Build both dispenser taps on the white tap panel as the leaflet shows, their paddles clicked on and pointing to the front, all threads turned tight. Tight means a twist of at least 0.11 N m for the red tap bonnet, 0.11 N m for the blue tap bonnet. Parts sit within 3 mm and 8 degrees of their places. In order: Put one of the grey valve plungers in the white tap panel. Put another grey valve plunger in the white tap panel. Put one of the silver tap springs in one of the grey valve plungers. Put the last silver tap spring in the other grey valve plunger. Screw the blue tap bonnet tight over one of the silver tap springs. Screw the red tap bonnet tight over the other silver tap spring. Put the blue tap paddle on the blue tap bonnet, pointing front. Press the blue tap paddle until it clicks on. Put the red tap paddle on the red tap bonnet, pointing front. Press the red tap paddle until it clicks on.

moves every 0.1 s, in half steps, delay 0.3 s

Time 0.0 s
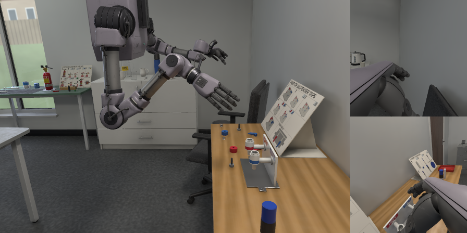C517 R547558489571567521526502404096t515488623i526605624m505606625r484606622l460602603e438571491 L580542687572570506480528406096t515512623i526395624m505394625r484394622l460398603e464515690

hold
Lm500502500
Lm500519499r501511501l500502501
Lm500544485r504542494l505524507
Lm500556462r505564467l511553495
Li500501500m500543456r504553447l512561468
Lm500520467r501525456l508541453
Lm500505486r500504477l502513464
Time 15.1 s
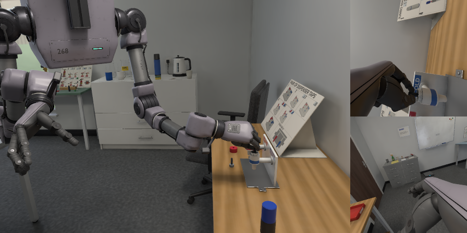C517 R428558381564567462447502415096t515488623i526605624m505606625r484606622l460602603e356571463 L565597459564565542426535558000t515462625i521443626m505457570r489460562l473462557e466570517

Lt500503500i500497500
Lt500507500i500494500m500500501r500500501l500500501
Lt500507500m500500502r500500502l500500502
Lm500500503r500500503
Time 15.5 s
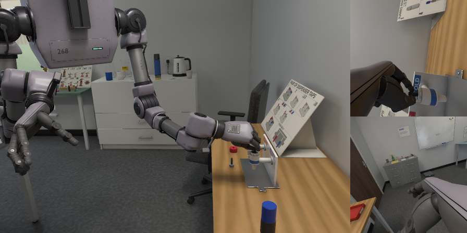C517 R428558381564567462447502415096t515488623i526605624m505606625r484606622l460602603e356571463 L565597460564565542426535558000t515464625i521442626m505457570r489460562l473462557e466570517

Ll500500502
Lm500500502
L496496498t500501500
L485486494r500500501
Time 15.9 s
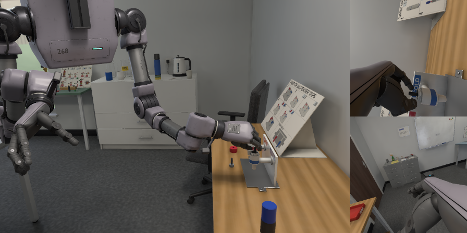C517 R428558381564567462447502415096t515488623i526605624m505606625r484606622l460602603e356571463 L565597460564565542426535558009t515471625i522436626m505457573r489460565l473462559e466570517

L472484496
L460488506
L452500526499500502500
L443518551
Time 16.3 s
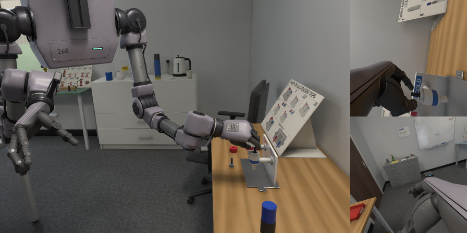C517 R428558381564567462447502415096t515488623i526605624m505606625r484606622l460602603e356571463 L563595459564565542426535558010t515471625i522436626m505457574r489460566l473462559e465570516

L439538565
L444554569499500502500
L460562565
L480566557501500503500
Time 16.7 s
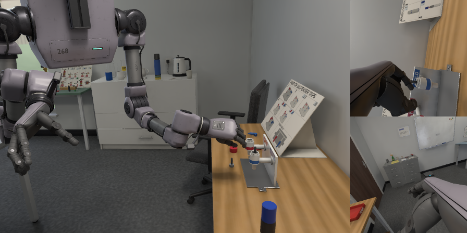C517 R428558381564567462447502415096t515488623i526605624m505606625r484606622l460602603e356571463 L551597467563565542426534558010t515471625i522436626m505457574r489460566l473462560e455572522

L499556543
L511540526
L511522513
hold
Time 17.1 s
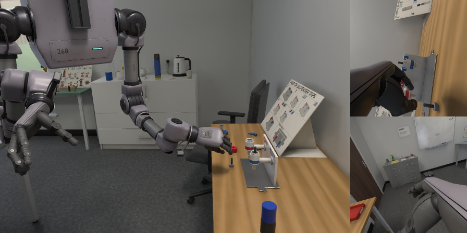C517 R428558381564567462447502415096t515488623i526605624m505606625r484606622l460602603e356571463 L544610480562567542425533558010t515472625i522436626m505457574r489460566l473462560e448571537

L500502500
hold
hold
L507508504
L513514509
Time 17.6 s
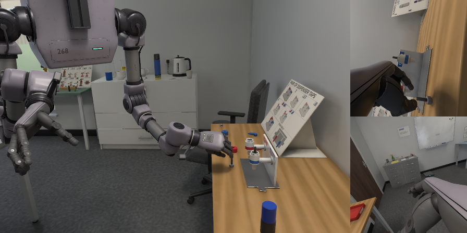C517 R428558381564567462447502415096t515488623i526605624m505606625r484606622l460602603e356571463 L546615483562567542425533558010t515472625i522436626m505457574r489460566l473462560e450571540

L517518511497500501500
L515520510
L513520509
L511516509t501497500i500503500
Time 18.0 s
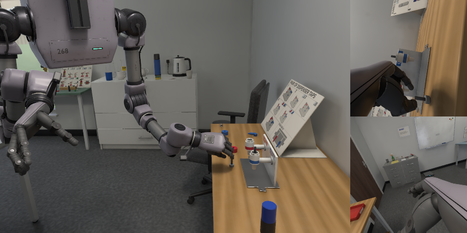C517 R428558381564567462447502415096t515488623i526605624m505606625r484606622l460602603e356571463 L547616484562567542425533558010t515472625i522436626m505457574r489460566l473462560e452571540

L508510507t500494500i499506500
L505506503i499506500
Lt500494500i499507500
Lt500495500i499507500
